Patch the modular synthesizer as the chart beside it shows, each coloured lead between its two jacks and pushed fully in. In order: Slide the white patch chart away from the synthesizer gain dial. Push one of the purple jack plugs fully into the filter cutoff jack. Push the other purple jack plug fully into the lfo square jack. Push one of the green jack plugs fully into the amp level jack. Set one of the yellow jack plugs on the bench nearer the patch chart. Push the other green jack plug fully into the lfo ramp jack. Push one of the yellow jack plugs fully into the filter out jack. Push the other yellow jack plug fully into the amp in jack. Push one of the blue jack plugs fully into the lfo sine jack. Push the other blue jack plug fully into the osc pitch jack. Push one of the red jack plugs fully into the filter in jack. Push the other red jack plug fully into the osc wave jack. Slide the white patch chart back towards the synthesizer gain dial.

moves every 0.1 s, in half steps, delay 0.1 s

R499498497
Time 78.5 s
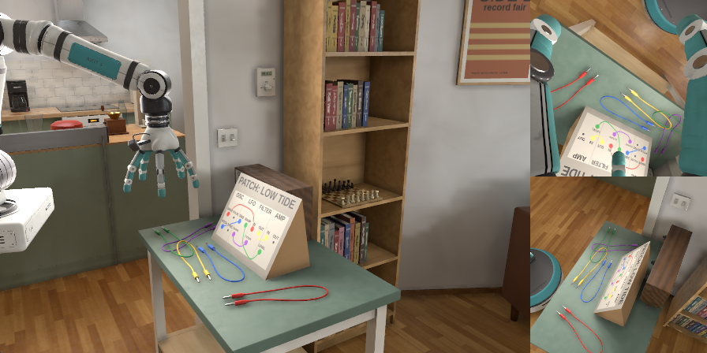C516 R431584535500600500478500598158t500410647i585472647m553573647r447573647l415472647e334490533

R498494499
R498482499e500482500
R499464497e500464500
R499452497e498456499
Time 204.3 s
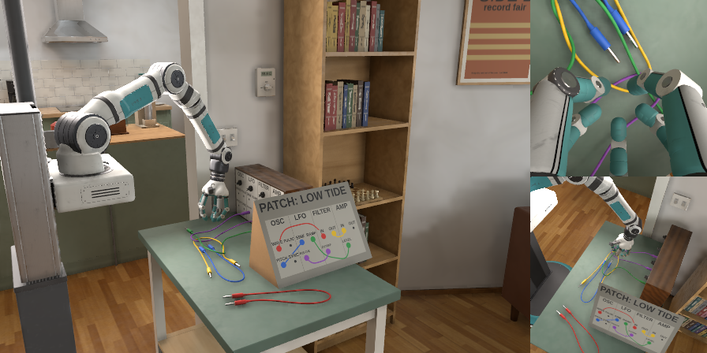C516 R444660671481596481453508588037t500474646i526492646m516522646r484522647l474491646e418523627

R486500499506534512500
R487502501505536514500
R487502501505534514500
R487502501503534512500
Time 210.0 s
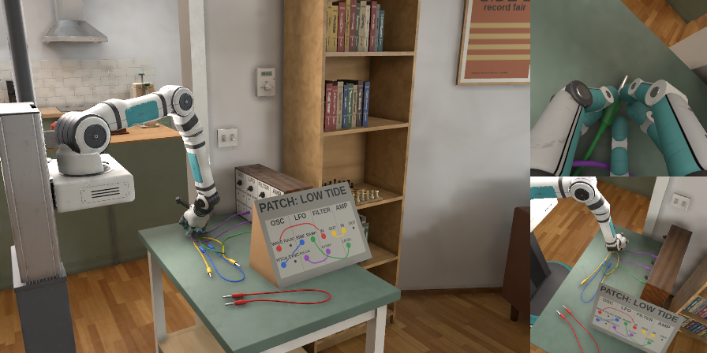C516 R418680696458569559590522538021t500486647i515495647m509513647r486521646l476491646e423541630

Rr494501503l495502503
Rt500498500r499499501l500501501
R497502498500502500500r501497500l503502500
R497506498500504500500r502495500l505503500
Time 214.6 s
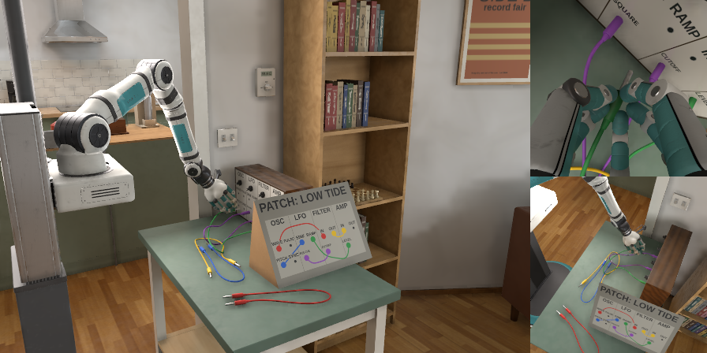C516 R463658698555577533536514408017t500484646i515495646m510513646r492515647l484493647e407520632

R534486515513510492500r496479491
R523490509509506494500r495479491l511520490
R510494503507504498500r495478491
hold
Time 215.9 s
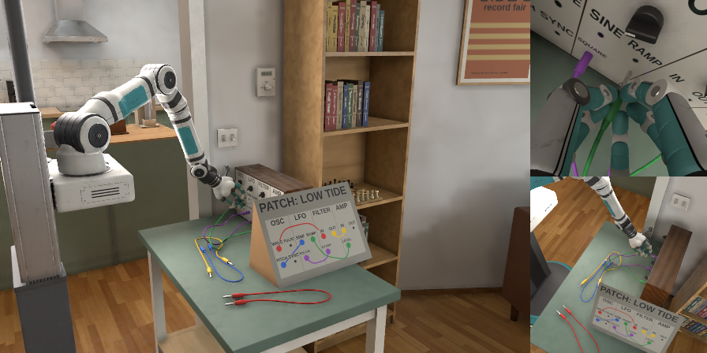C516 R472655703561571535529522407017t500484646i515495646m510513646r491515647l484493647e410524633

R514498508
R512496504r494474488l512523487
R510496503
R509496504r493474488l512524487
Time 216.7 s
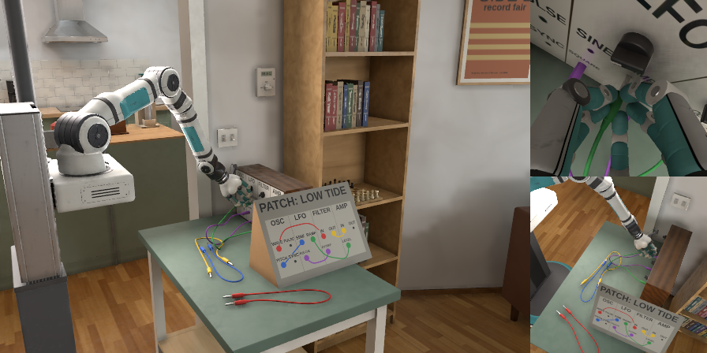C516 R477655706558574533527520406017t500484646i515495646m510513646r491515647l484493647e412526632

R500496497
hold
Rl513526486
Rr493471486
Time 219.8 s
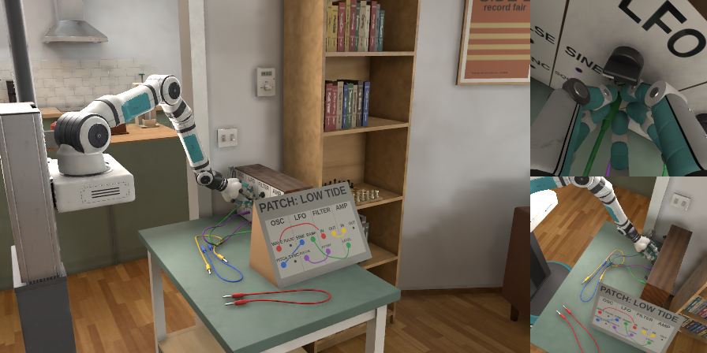C516 R482655708572556541533525409016t500484646i516495648m510513646r492514647l485493647e412532635

Ri499500499r499463478l520529479
Rl520530478
R495496496r498463477
Rt500502500r496501499l496500499
Rr496505500l494498500
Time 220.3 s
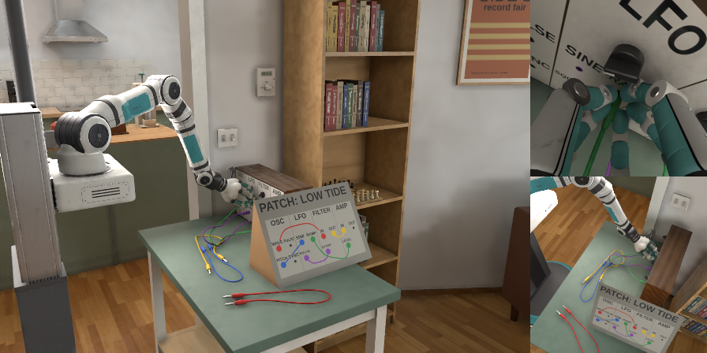C516 R482655708572556541533525409016t500484646i516495647m510513646r492514647l486493647e412532635

Rr496505500l494498500
Rr496505500l494499500
Rr495504499l493498500
Rr495504499l497499500
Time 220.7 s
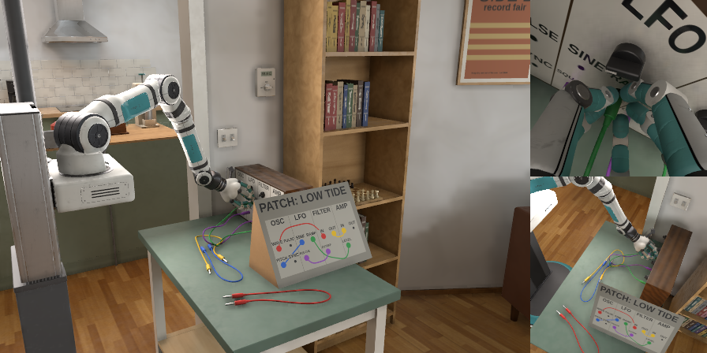C516 R481655708572556541533525409019t500486646i516495647m510513646r488520647l479491647e411532635

Rr497503500
Rr499501501l500501501
Rl499502500
Rr500499500
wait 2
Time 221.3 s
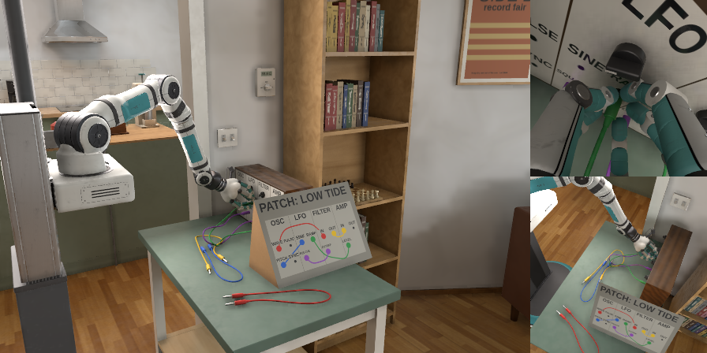C516 R481655708572556541533525409022t500486646i516495647m510513646r485522647l476491647e411532635

R489492492501508506500l499500500
R479484485503516512500
R478472476506522512500
R484466468509528511500
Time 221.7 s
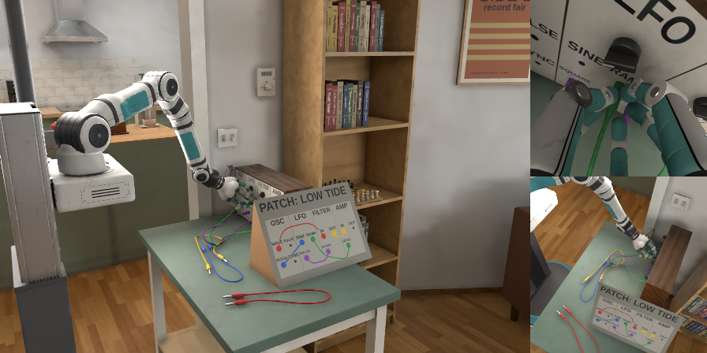C516 R478653706571559537524528407022t500486646i516495647m510513646r485522647l475492647e410530635

R488466462509532509500
R492470457508534506500
R495480452506536505500
R503488448505536504500
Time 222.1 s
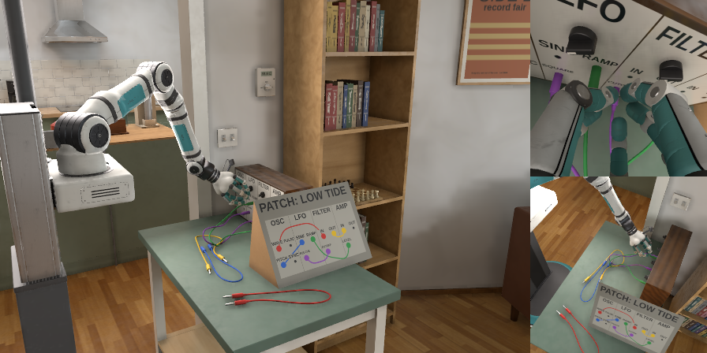C516 R476647697575562523500535407022t500486646i516495647m510513646r485522647l475491647e406522634

R508500441502536501500
R508510439500536500500
R504520441500536500500
R497524443499536502500
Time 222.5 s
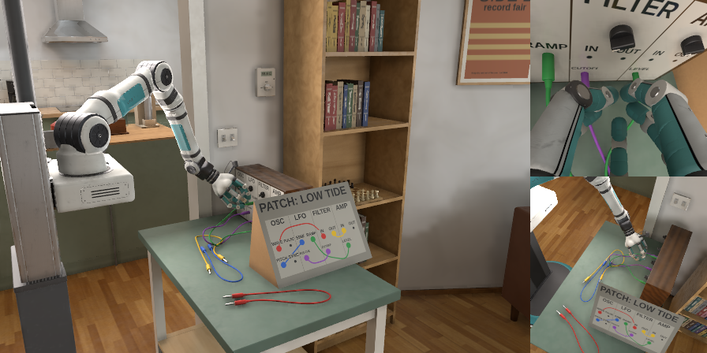C516 R477648685578563504474537411022t500486646i516495647m510513646r485522647l475491647e406521633

R485526449498536503500
R474524454498536503500
R466524455498536503500
R460522456499534504500
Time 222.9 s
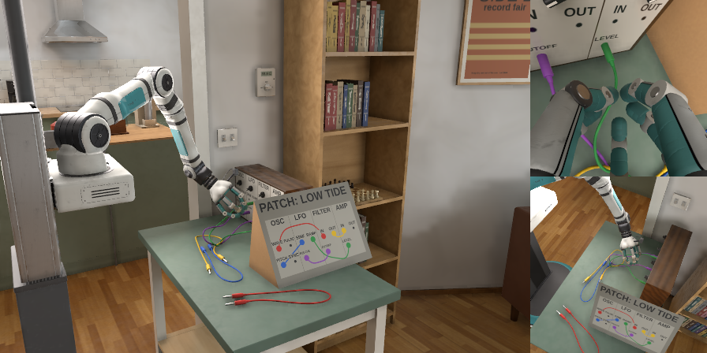C516 R474654673574564482451535420022t500486646i516495647m510513646r485522647l475491647e406526636

R458522452498534506500
R458518449498536506500
R458516449498536506500
R455514450497534508500
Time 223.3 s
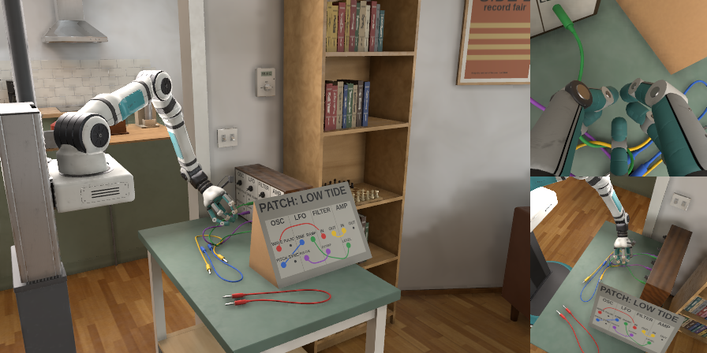C516 R464659663564567463430532436022t500486646i516495647m510513646r485522647l475491647e404529637

R452514450496534509500
R451512452496534509500
R453510459495532506500
R462508464496528505500
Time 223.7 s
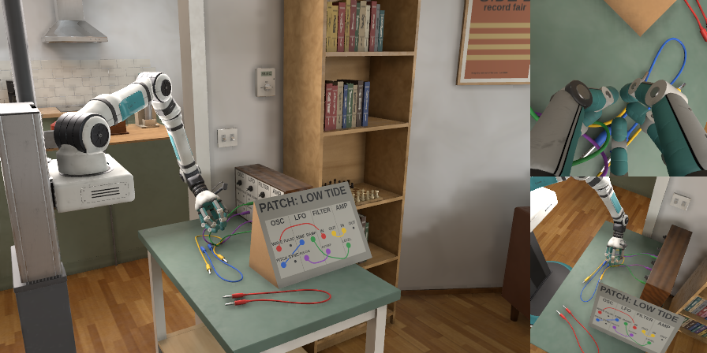C516 R452663651547569445413525457022t500486646i516495647m510513646r485522647l475491647e404531638

R470506473498520506500
R478504479499514504500
R488500486499508502500
hold
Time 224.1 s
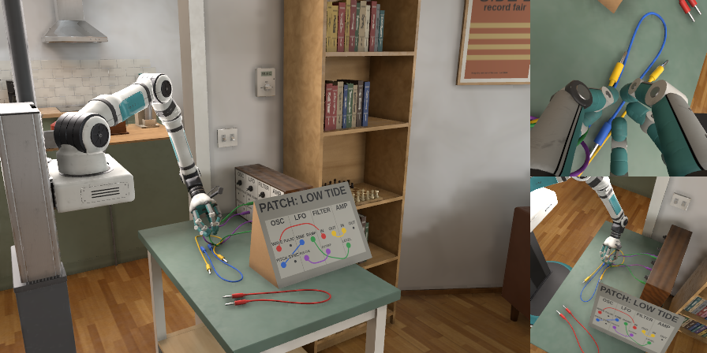C516 R447664646539569440408523467022t500486646i516495647m510513646r485522647l475491647e404531638

hold
hold
hold
R511508478
R525518459500498500500
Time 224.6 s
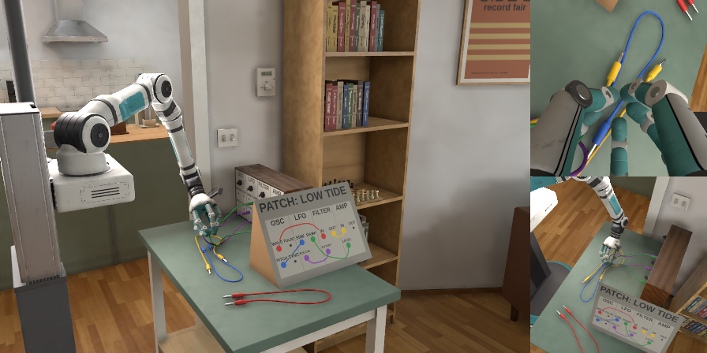C516 R447664646539569439408522467022t500486646i516495647m510513646r485522647l475491647e404531638

R534526443
R534532440500496500500
R528536448
R520534463502496501500
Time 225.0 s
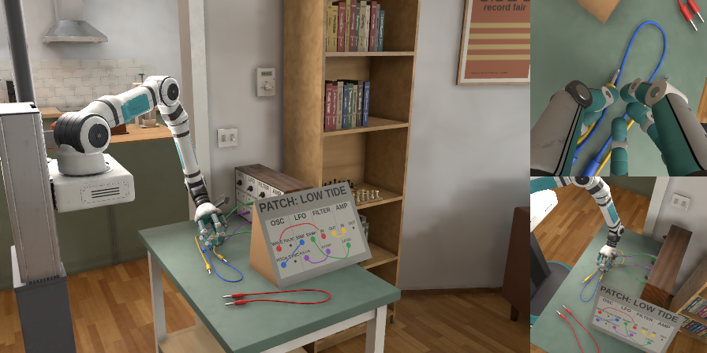C516 R455671634540569440409522465022t500486646i516495647m510513646r485522647l475491647e410533636

R512530477
R508524486
R504520491
R502514494
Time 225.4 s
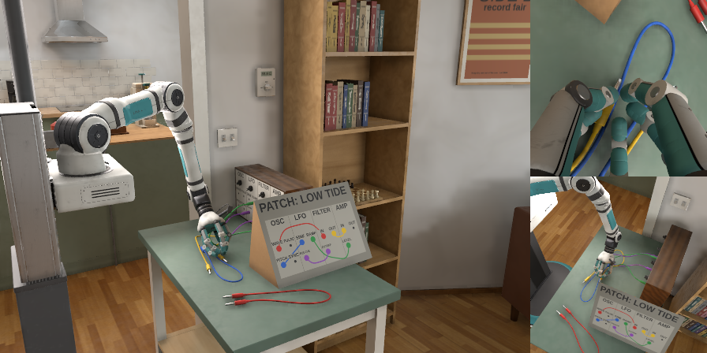C516 R457677630540570440409521464022t500486646i516495647m510513646r485522647l475491647e414538635

R500506497
hold
hold
hold
R500498497500498500500
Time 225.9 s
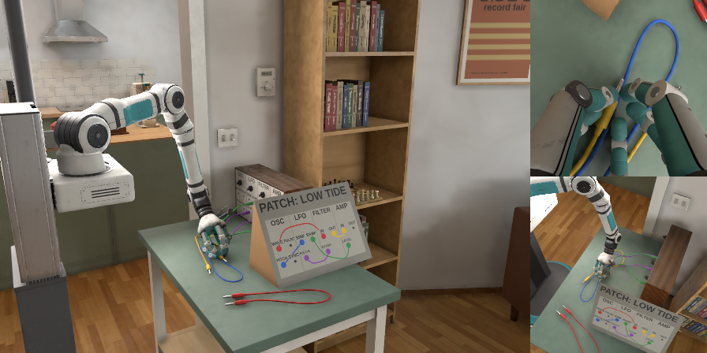C516 R458679630540570440409522464022t500486646i516495647m510513646r485522647l475491647e415540635

R501498498500494500500
R500498500501492498500
R500498500501492498500
R502498501500490500500
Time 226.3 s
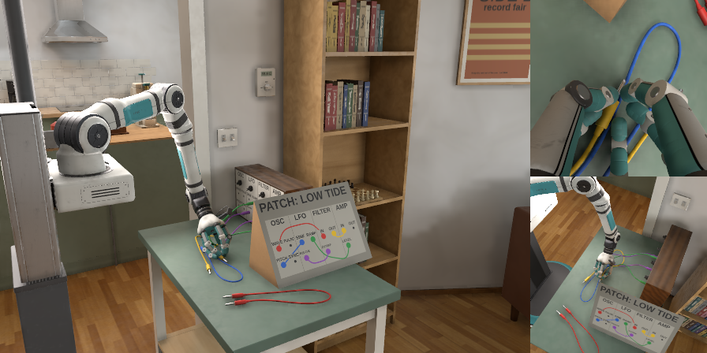C516 R458679630543570443411522460022t500486646i516495647m510513646r485522647l475491647e414539636

R504498501500490500500
R504498501500490500500
R503498502500490500500
R505498504500490500500
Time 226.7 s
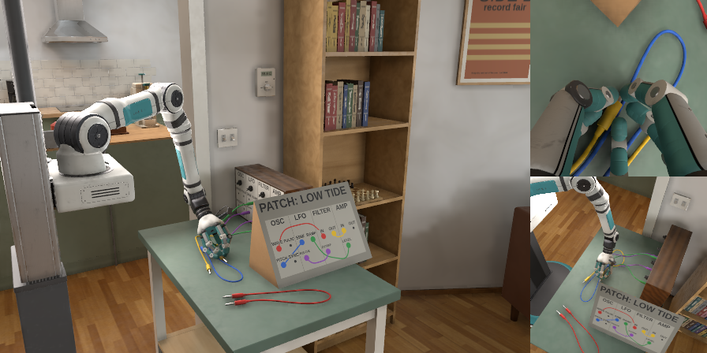C516 R459679631547569446414522454022t500486646i516495647m510513646r485522647l475491647e414539636

R506498505500490500500
R506498505500490500500
R506498505501490498500
R508498506501490498500
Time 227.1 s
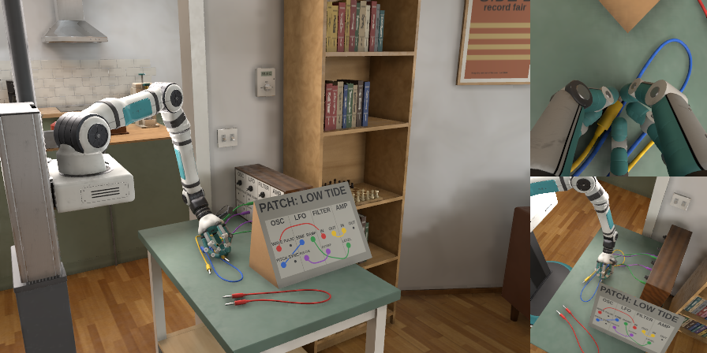C516 R460679633551569449418522447022t500486646i516495647m510513646r485522647l475491647e413539636

R508498506500490500500
R508498506502490501500
R508498506502490501500
R509498509500490500500
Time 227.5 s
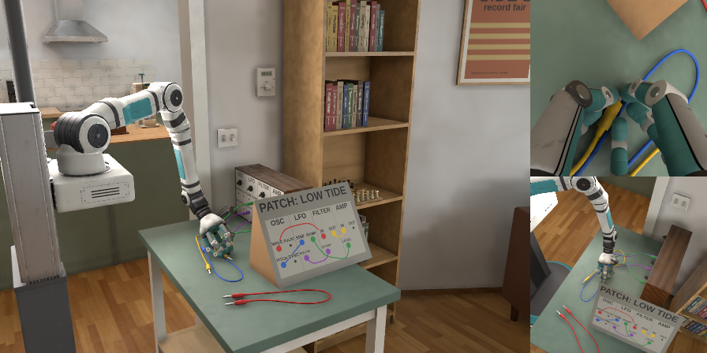C516 R463679635555570454423522441022t500486646i516495647m510513646r485522647l475491647e413538636

R509498509500490500500
R508498506500492500500
R506498505501494498500r499499500
R503500500501496498500
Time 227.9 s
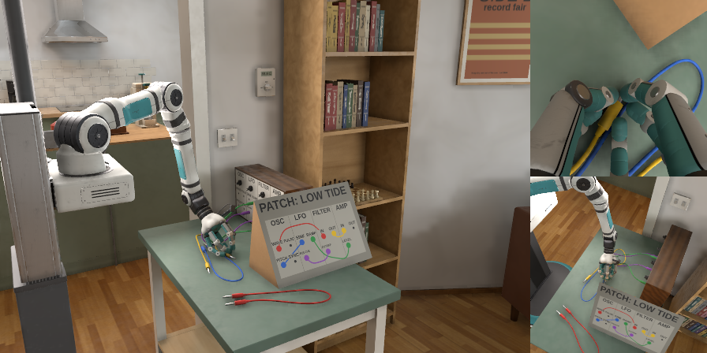C516 R464679637558570457426522436022t500486646i516495647m510513646r485522647l475491647e413538636

R498500493
Rr498498501
Rr499500501
hold
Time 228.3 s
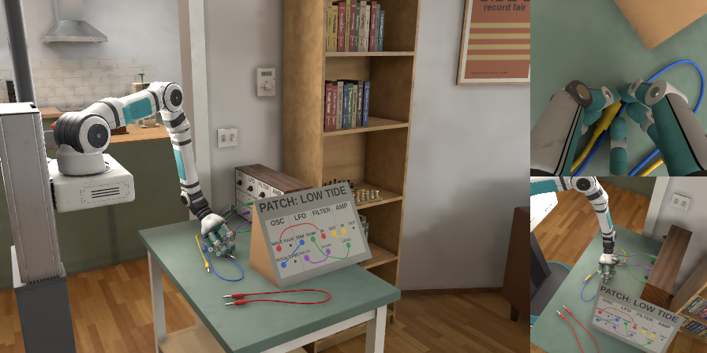C516 R464679636558569458427522435021t500486646i516495647m510513646r484521647l475491647e413538636

Rr500501500
R500498497
hold
R502498501
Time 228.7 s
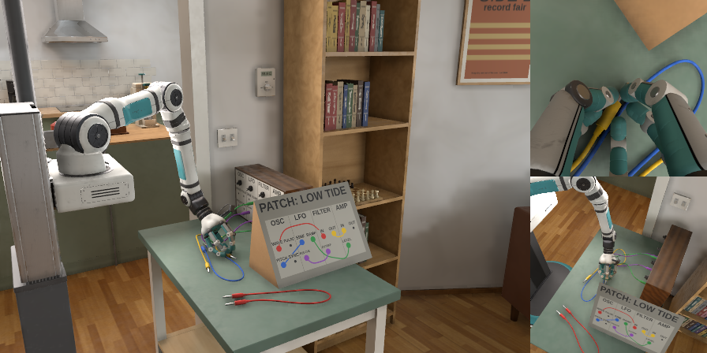C516 R464679636558569458427522435021t500486646i516495647m510513646r485521647l475491647e413538636

R504498508500496500500
R509498514500494500500
R513498519500494500500r499500500
R515498521500494500500
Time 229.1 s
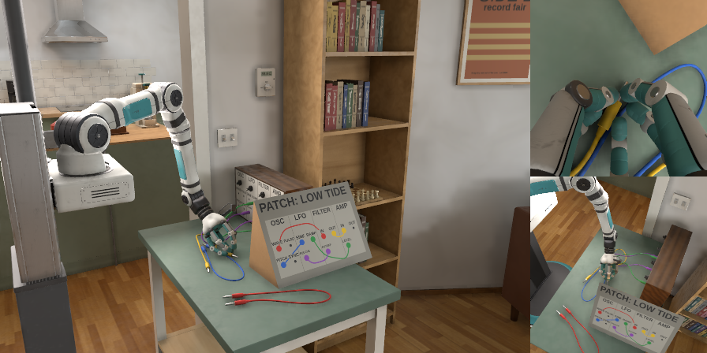C516 R466679639560569459429522433022t500486646i516495647m510513646r485522647l475491647e413539636

R513498517500494500500
R507498508
R501498498r499499500
R496498495
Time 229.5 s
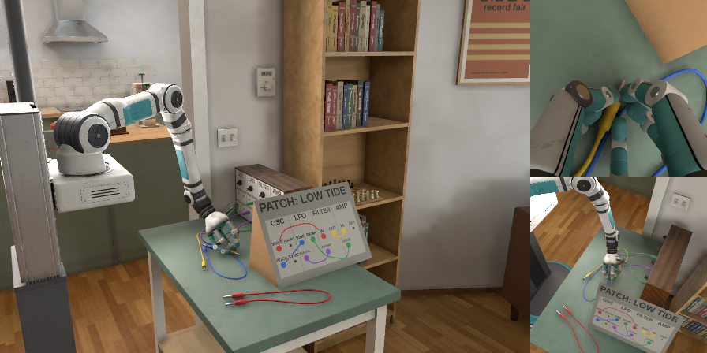C516 R468679642561569461431522431022t500486646i516495647m510513646r485522647l475491647e414540636

hold
hold
R500498497
hold
R500496497503500500500
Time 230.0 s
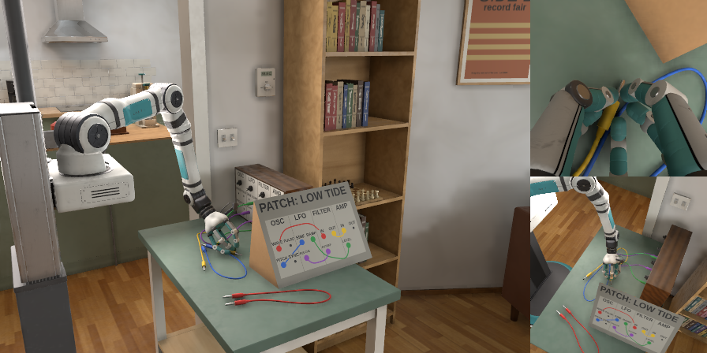C516 R468679642561569461431522431022t500486646i516495647m510513646r484521647l475491647e413539636

R500494497503504500500
R500492497506508499500
R501490498507510498500
R504488495508514496500
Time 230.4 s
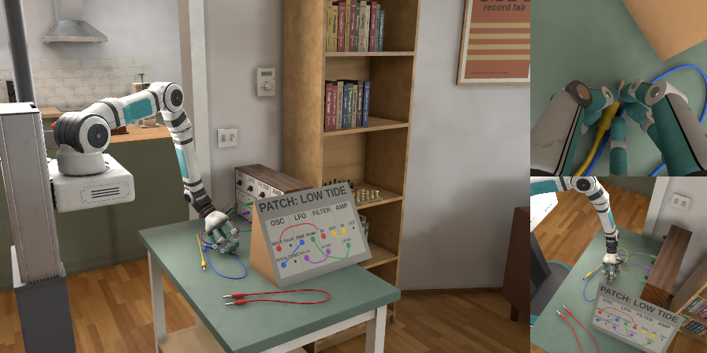C516 R468678642560570461428524434022t500486646i516495647m510513646r484521647l475491647e414538636

R503486492511518495500
R505484489514522498500
R511484485517526497500
R513484482518530496500
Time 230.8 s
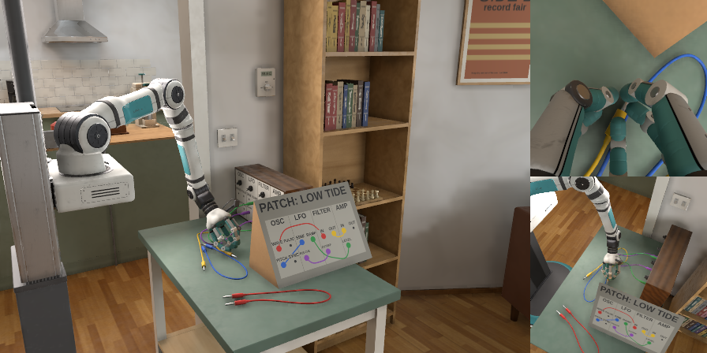C516 R469675640555572459420531448022t500486646i516495647m510513646r484521647l475491647e415536634

R515486479516530495500
R517488477516530495500
R518492476518530493500
R518496476518528493500
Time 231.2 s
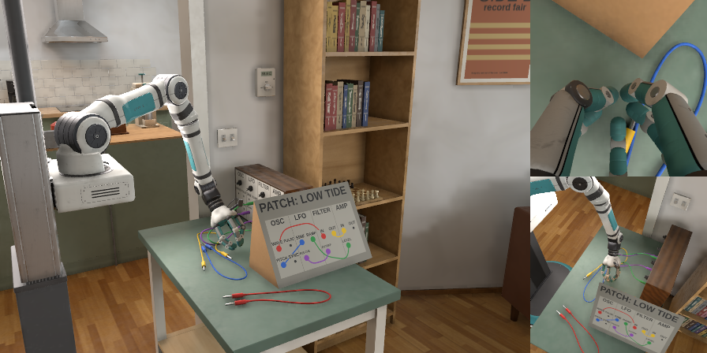C516 R472673636549576457413540472022t500486646i516495647m510513646r484521647l475491647e419532631

R515500476518528496500
R515502476515526496500
R517506477512520497500
R515512479507512498500
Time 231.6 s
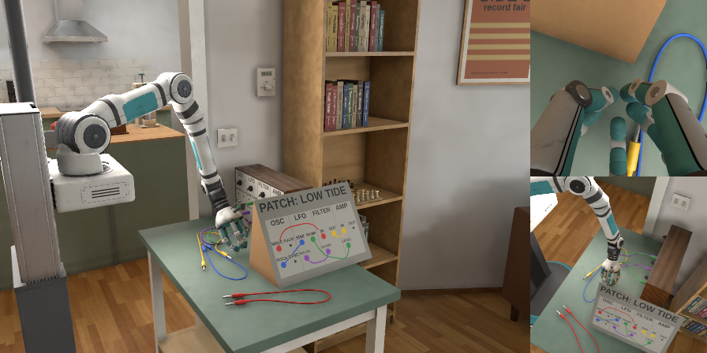C516 R476674631543579457411545495022t500486646i516495647m510513646r484521647l475491647e424530627

R511520481
R508524486
R504520491
R498512493
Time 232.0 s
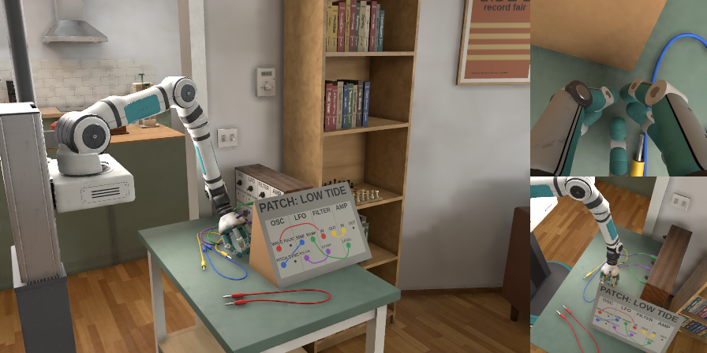C516 R478678628542580457411546499022t500486646i516495647m510513646r484521647l475491647e427534625

R488504489
R479498485
R473498480
R469498475
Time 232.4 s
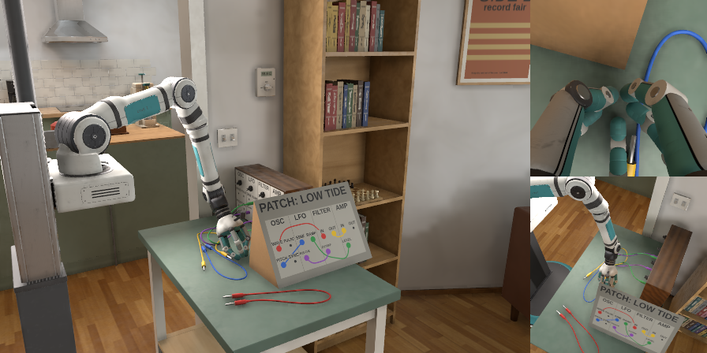C516 R475679626542580457411546499022t500486646i516495647m510513646r484521647l475491647e427534625

R469498475
R472498477r501501500
R477498481
R485498487
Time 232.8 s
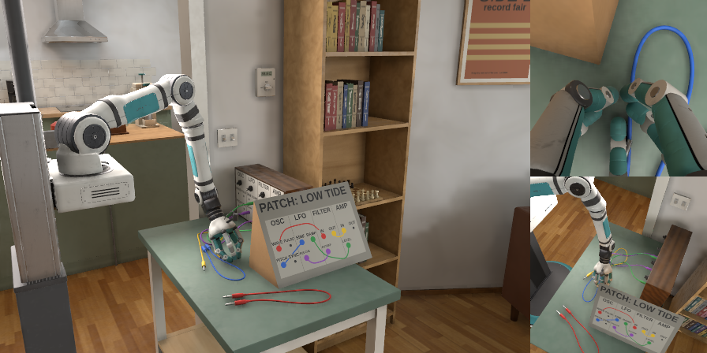C516 R469679621542580457411546499022t500486646i516495647m510513646r484521647l475491647e425532626

R493498492
hold
hold
hold
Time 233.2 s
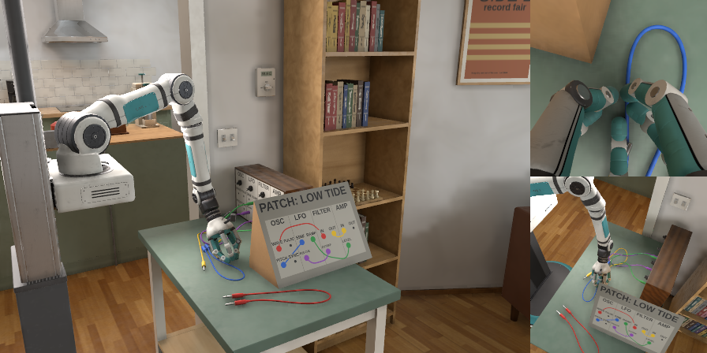C516 R468679620542580457411546499022t500486646i516495647m510513646r485522647l475491647e425531626

hold
hold
R497486500493500502500
R490472507485502507500
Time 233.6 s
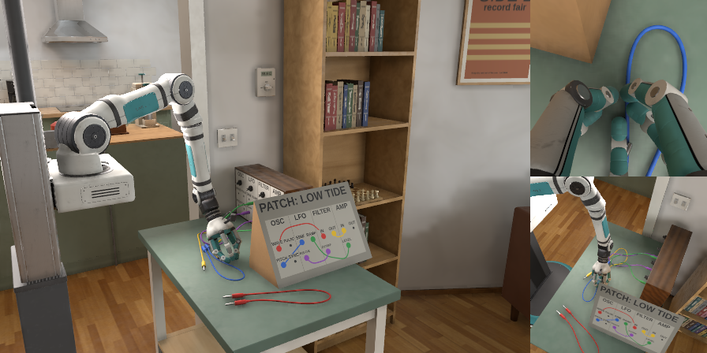C516 R468679620542580456411546498022t500486646i516495647m510513646r485522647l475491647e425531626

R476468532482502511500
R463470557479500515500
R454470570483500517500
R450470575486500519500
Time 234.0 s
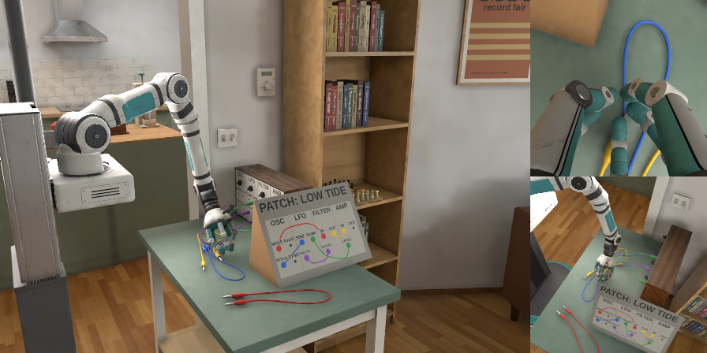C516 R461673629535576445407537493022t500486646i516495647m510513646r485522647l475491647e420530630

R455474569487500518500
R460480558490500517500
R468490544492500514500
R478496531496500509500
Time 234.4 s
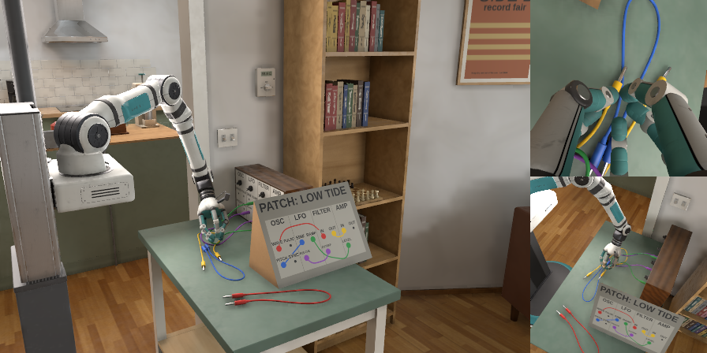C516 R452668643525575439403524490022t500486646i516495647m510513646r485522647l475491647e412533635

R488498513498500506500
R496498502
hold
hold
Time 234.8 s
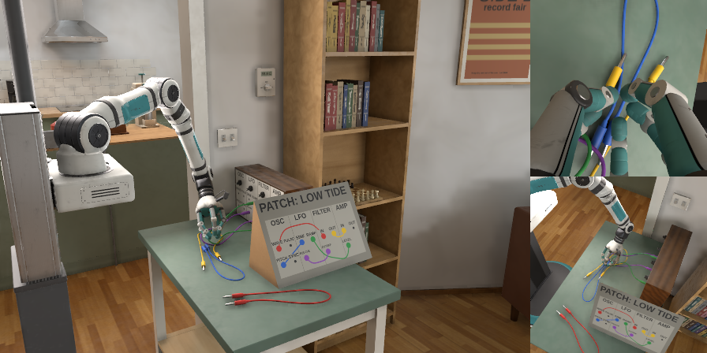C516 R449668646522575437403520489022t500486646i516495647m510513646r485522647l475491647e411535636

hold
hold
R509510481508496503500
R516522467515490506500
R516530465518486506500
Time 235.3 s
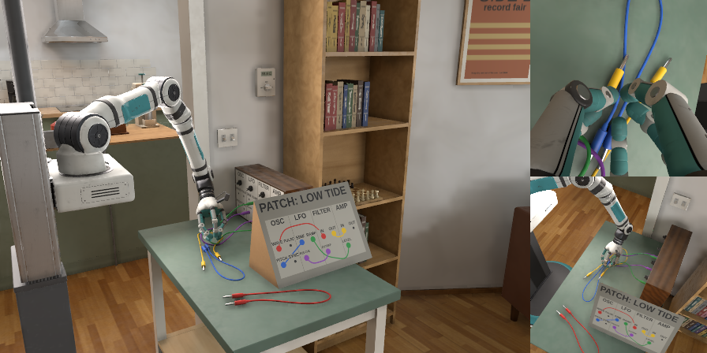C516 R451670643523578442403519487022t500486646i516495647m510513646r485522647l475491647e413533635

R510532473518488506500
R506532482512492504500
R505530489506496502500
R502526494
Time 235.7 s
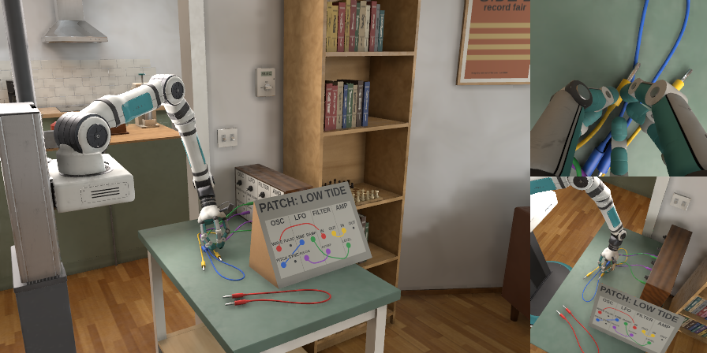C516 R453677639524584450403517483022t500486646i516495647m510513646r485522647l475491647e416532633

R500518497
R501508498498498499500
R503500500498496499500r499500500
R506498499497494498500
